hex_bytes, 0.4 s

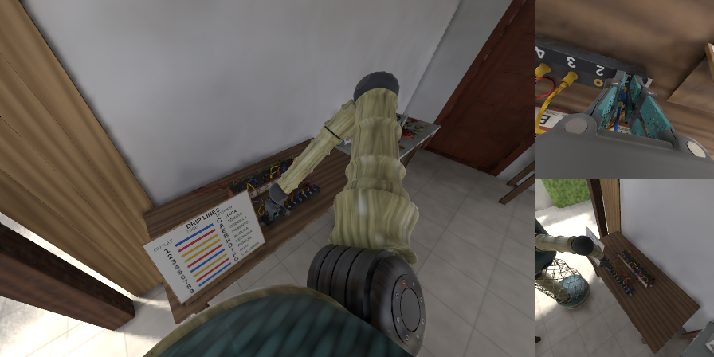R 15 788 591, -15 97 21, -79 1 -61, 12. Base. Head -45 42. Camera 857, 0 67 75, 100 0 0

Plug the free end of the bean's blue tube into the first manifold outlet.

80E80281E800800800FFF800800800800800
